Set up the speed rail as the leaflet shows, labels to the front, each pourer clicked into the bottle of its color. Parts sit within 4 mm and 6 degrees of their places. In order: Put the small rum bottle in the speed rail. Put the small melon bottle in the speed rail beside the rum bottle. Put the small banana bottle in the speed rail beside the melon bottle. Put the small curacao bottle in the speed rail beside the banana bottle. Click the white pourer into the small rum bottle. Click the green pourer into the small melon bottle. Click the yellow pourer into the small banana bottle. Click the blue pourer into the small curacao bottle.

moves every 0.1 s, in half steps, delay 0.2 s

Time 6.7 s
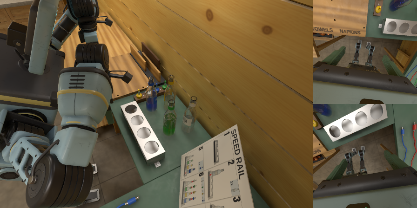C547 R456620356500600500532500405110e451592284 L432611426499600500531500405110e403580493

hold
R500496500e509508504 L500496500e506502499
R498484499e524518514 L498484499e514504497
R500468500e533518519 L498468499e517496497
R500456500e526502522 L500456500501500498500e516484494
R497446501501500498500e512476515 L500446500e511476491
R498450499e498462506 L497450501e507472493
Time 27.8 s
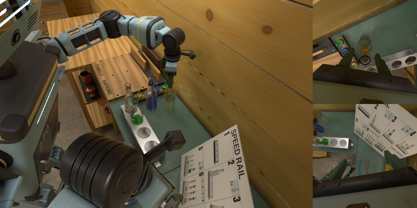C547 R500599289531591529569500428110e449584212 L516637415501600500485500401061e450584454

L500498500501500503460
L497488493500498500460
L491472485500492500460e497478498
L479458462500472500469
L469448439500452500500
L461446417498442499500
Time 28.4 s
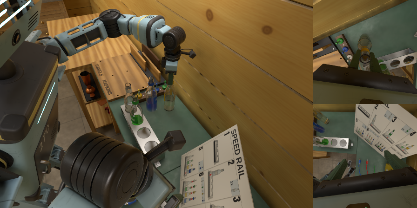C547 R500599289531591529569500428110e449584212 L516635413499600500488500401027e450582453

L457456405498438499500
L454464400500436500500e511464464
L452468399500436500500e511456457
L447474403498436499500
L439482407498434499500
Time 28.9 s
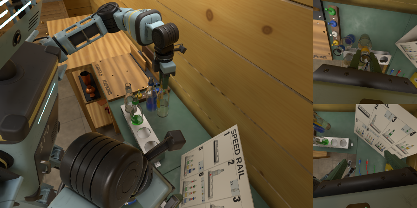C547 R500599289531591529569500428110e450584212 L505623391499600500540500408027e452573446

L433490417500438500500
L434496430500446500500
L450498453500460500500
L470498473499476502500e496480488
L486498488500488500500e497488493
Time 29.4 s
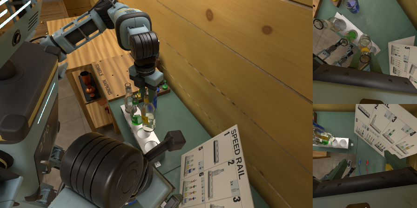C547 R500599289531591529569500428110e450584212 L489619367500600500583500445027e454565436

L495498497500496500500e500500500
L500498500e500500500
hold
hold
L503506499
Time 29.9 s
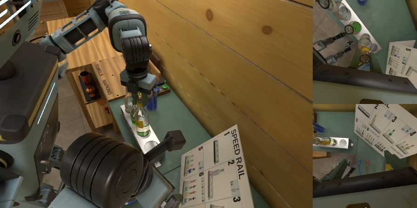C547 R500599289531591529569500428110e449584212 L484619364499600500589501455027e454563434

L504516498
L504526498500498500500
L501534498
L500544500
L500552500
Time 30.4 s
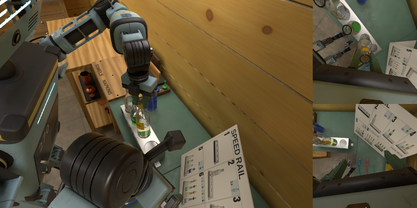C547 R500599289531591529569500428110e449584212 L485623363500600500590500456027e455564434

L500546500
L500534500
L499516502
hold
hold
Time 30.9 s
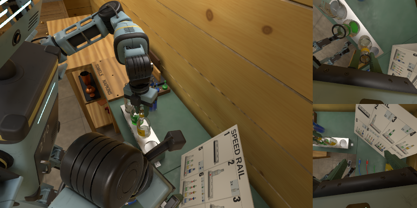C547 R500599289531591529569500428110e449584212 L485635363500600500590500456027e457570434

L500504500
L500506500500498500534
L498504499
L500500500
L501486503
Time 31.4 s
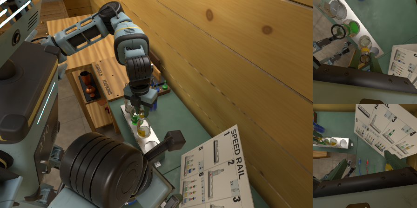C547 R500599289531591529569500428110e449584212 L485635363500600500590500456032e457570435

L500474507500498500500e492482504
L503458524500486500500e480470516
L507448548500470500500e472474535
L511460581500456500500e461484558
L515480611500446500500e452496576
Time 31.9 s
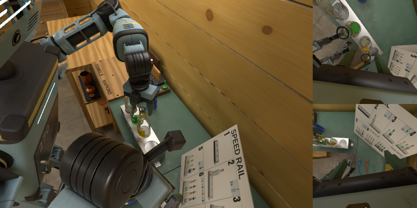C547 R500599289531591529569500428110e449584212 L485630366500600500592500461061e455567436

L517496626500442500500e446506582
L519498628500442500500e445510576
L518500618500446500500e449510562
L517500605500452500500
L511502577502466501500
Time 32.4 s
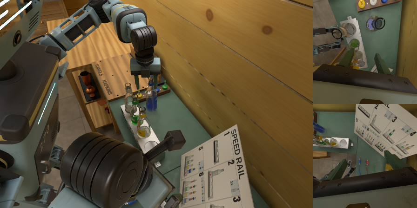C547 R500599289531591529569500428110e450584212 L489625394500600500600500509061e442566455

L507498548502478501500
L503500521
L501500506501498498500
hold
hold
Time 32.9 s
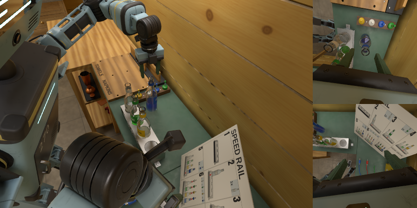C547 R500599289531591529569500428110e449584212 L492625413500600500593501537061e434569464

L504516498
L506534494
L505546496
L501548498
L500540500
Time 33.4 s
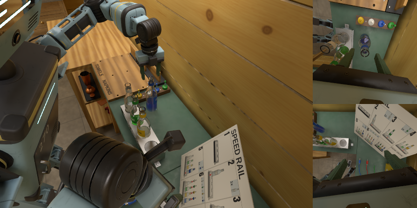C547 R500599289531591529569500428110e449584212 L493628412500600500593500537061e435570464

L500528500e504504498
L500514500
hold
hold
hold
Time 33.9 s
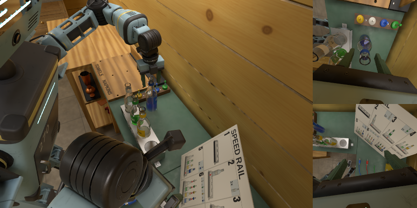C547 R500599289531591529569500428110e449584212 L493637412500600500593500537061e437573464

L500500500500500500460
L500500500500500500460
L500500500500500500460
L500500500500500500460
L500500500500500500468
hold
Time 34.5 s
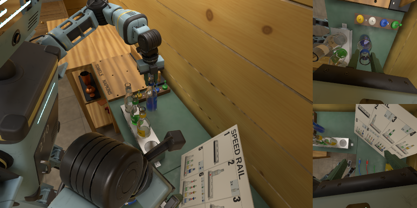C547 R500599289531591529569500428110e449584212 L493637412500600500593500537026e436573464

L501494498500502500500
L501482491500508500500
L505468477501526498500
L509458458501550498500
L514456442500572500500
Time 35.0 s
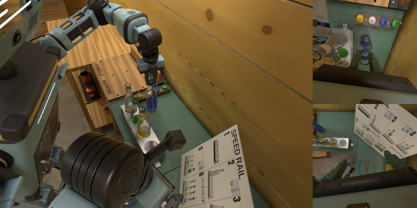C547 R500599289531591529569500428110e449584212 L493635411500600500595500532026e437573464

L519464431500584500500e538486453
L524472427500588500500e542490447
L529476423500590500500e544494440
L530476422500588500500e545498436
L529476423501588498500e543498435
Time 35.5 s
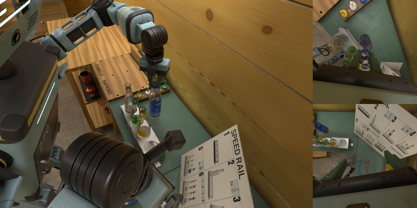C547 R500599289531591529569500428110e449584212 L498626394500600500592500461026e446569453

L526476421501590498500e537498433
L520480422500590500500e535502432
L511484418500590500500e531504434
L499488418500590500500e522502438
L485492421500590500500
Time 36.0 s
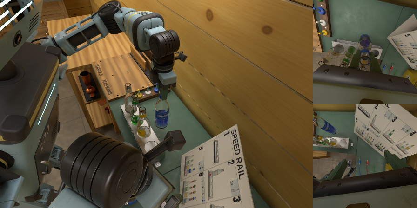C547 R500599289531591529569500428110e450585213 L505620372499600500531500405026e457569434

L471494424500590500500
L461500431500586500500
L456498440500580500500e508502467
L460498455500564500500e504498476
L469496470500544500500e501498488
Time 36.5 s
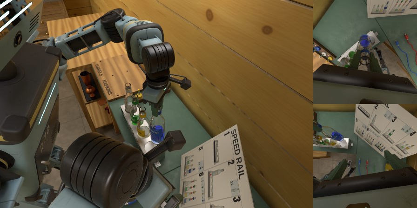C547 R500599289531591529569500428110e450585213 L499619352500600500450500413026e462571420

L483502486500522500500e503502492
hold
L500498500500502500500
L500496500
hold
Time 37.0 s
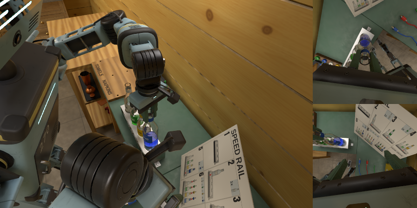C547 R500599289531591529569500428110e450584212 L493619346500600500428500431026e463571416

hold
L503508499
L505518496
L504528498500502500500
L501538498
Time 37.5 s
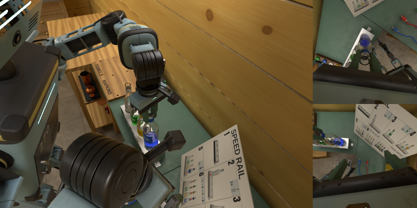C547 R500599289531591529569500428110e450584212 L494620346500600500427500431026e463572416

L500550500
L500560500
L500550500
L500538500e502516504
L500518500e500504500
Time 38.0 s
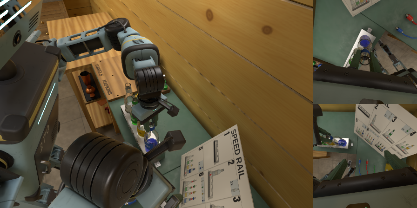C547 R500599289531591529569500428110e450584212 L494633345500600500427500432026e465578417

hold
hold
hold
L499506502500502500534
L499504502
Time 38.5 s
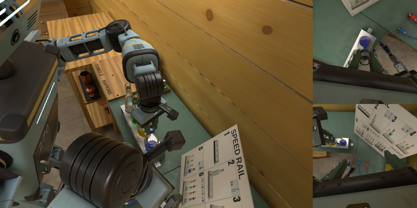C547 R500599289531591529569500428110e449584212 L494636345500600500427500432026e465580417

L500492500500498500500
L499476502500492500500
L498454511500484500500
L498438528500476500500
L495446562500466500500e478464555
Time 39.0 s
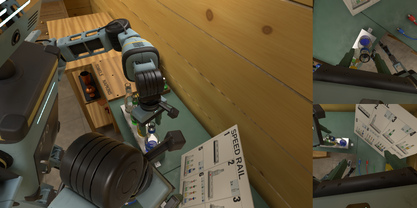C547 R500599289531591529569500428110e449584212 L494633346500600500429500429060e465579417

L492468595500460500500e470476586
L492484614500460500500e464490598
L491494619500464500500e458500599
L491504619499464502500e452506598
L491510619499462502500e447508592
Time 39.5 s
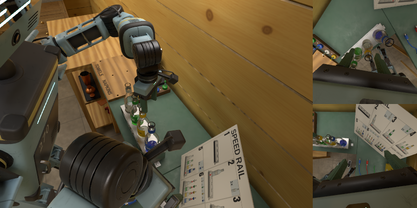C547 R500599289531591529569500428110e449584212 L492623368501600500456500410060e458572434

L491526612502462501500
L492544607502462501500
L492562603500462500500
L494566599500464500500
L494570597500464500500
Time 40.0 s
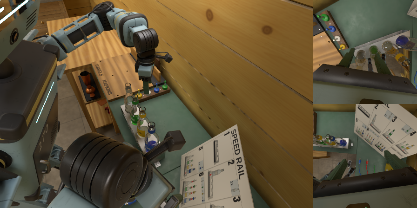C547 R500600289531591529569500428110e449584212 L490631399500600500491500400060e444577458

L493572594502464501500e449534548
L493574591500464500500e448528542
L494576589500464500500
L494576575501466498500
L496578557502470501500
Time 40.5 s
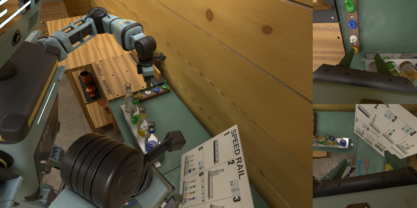C547 R500599289531591529569500428110e449584212 L488651425500600499525499403060e430587473

L498560535500478500500
L499540516501488498500
L498518506
L499506502
L500500500500500500500
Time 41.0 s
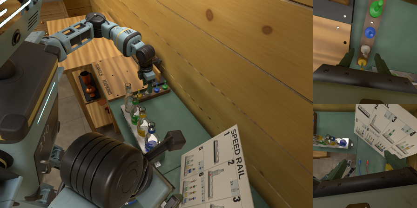C547 R500599289531591529569500428110e449584212 L487667436500600500545500411060e424595477

hold
L503502499
L504518498
L503536495
L502538497
L501530498e507504497
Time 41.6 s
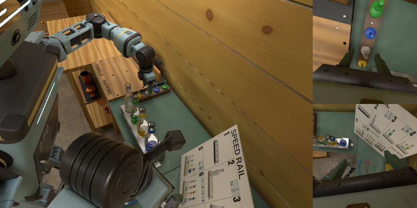C547 R500599289531591529569500428110e449584212 L487668436500600500545500411060e424596477

L500516500
hold
L500500500
hold
hold
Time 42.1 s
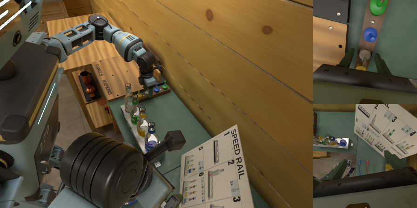C547 R500599289531591529569500428110e450584212 L487675435500600500545500411060e426597476

hold
L500500500500500500460
L500500500500500500460
L500500500500500500460
L500500500499500502460
L500500500500500500469
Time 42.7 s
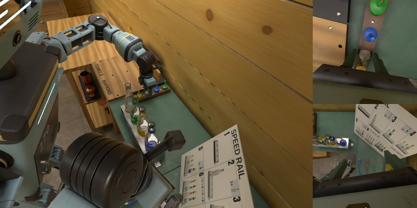C547 R500599289531591529569500428110e450584212 L487675435500600500545500411042e426597476

L500500500500500500500
L500490500
L500476500
L496450492
L489422483
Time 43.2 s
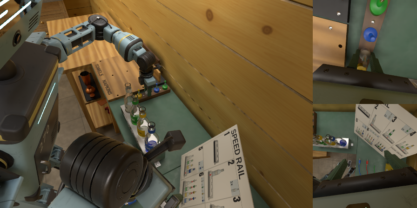C547 R500599289531591529569500428110e450584212 L487674435500600500545500411030e426597476

L483402467
L473394451e501456496
L468392440e506452492
L468392436e510452488
L466396435e515454484
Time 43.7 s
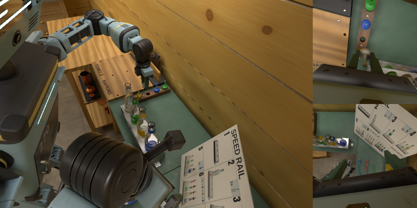C547 R500599289531591529569500428110e450584212 L483653429500600500545500411030e424590477

L465394436e519452479
L463406432e518454476
L460424426e524454470
L465452434e524462470
L474478452
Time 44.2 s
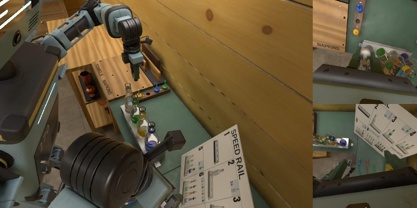C547 R500599289531591529569500428110e450584212 L474624411500600501545500411030e427577472

L485492471
L493500488
hold
L500500500498500499500
hold
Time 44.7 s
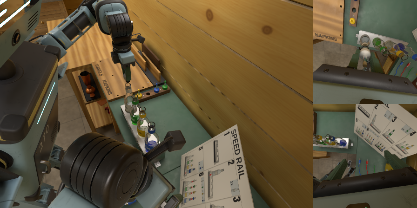C547 R500599289531591529569500428110e449584212 L468618400500600501545501411030e432571467

hold
L499510497
L498520496
L497524498
L498524499
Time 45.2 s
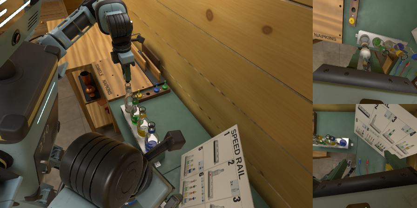C547 R500599289531591529569500428110e449584212 L468618400500600500545500411030e432571467

L500524500
L500526500
L500524500
L500520500
L500514500
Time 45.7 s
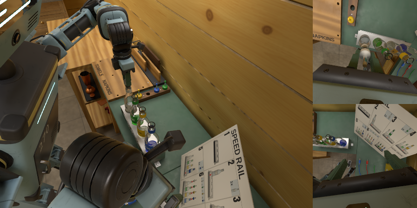C547 R500599289531591529569500428110e449584212 L467625399500600500545500411030e432574468

L500514500
hold
hold
hold
L500506500
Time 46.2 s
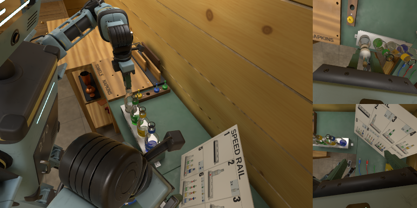C547 R500599289531591529569500428110e449584212 L467627399500600500545500411030e433575468

L500498500
L500496500
hold
hold
hold
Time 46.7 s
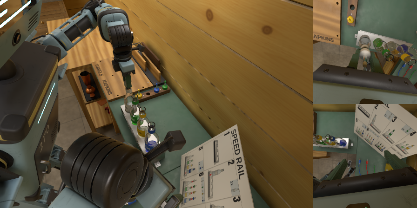C547 R500599289531591529569500428110e449584212 L467626399500600500545500411030e433575468

L500498500500500500530
L502498501
L504488505
L511480512
L528478530e487490506
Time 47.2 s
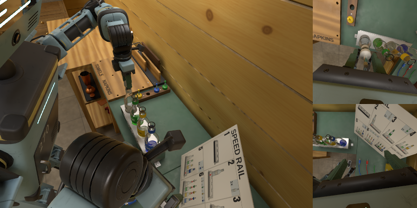C547 R500599289531591529569500428110e449584212 L468626399500600500545500411048e433575468

L545488551
L560520569
L569552577
L572572579
L571578578
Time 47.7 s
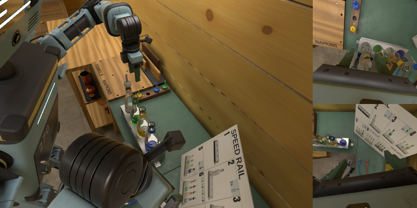C547 R500599289531591529569500428110e449584212 L477624410500600499545500410060e430576470

L570580575
L570580575e515532495
L570582575e521528490
L569582574e527530484
L560586566503500499500
